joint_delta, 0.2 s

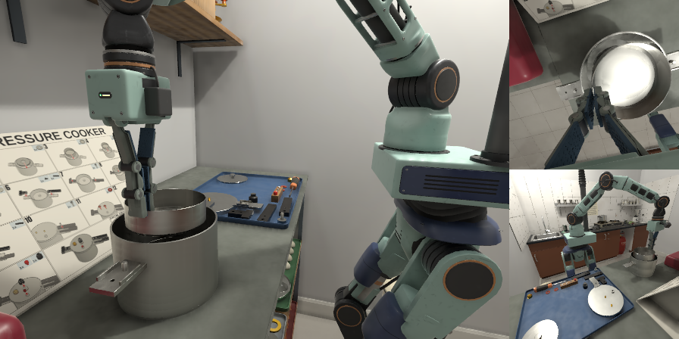R joints -38 47 4 71 -2 61 42, 493 400 981, 0 1 -100, -1 -100 -1, 4. Torso joints 402. Base. Camera 235 719 1124, 25 -94 -23, -97 -26 2

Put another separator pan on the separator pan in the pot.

R504517503521503457495496
